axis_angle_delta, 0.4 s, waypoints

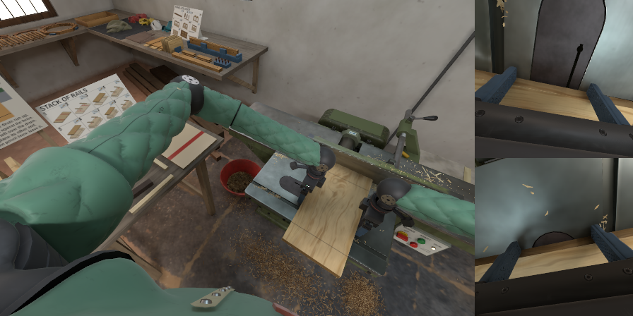R 566 -360 851, -1 -2 -100, -94 34 0, 110. L 645 -144 851, 0 1 -100, 94 -34 -1, 110. Base. Head 16 49. Camera 136 14 1581, 63 18 -76, 27 -96 -1

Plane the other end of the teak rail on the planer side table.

right position: 1.9 4.2 0.0; rotation: 0.90 -0.34 0.28 1.2
left position: 1.2 3.0 0.0; rotation: -0.86 0.44 0.27 0.4
base: 0.0 0.0 0.0
head: -0.2 -0.1
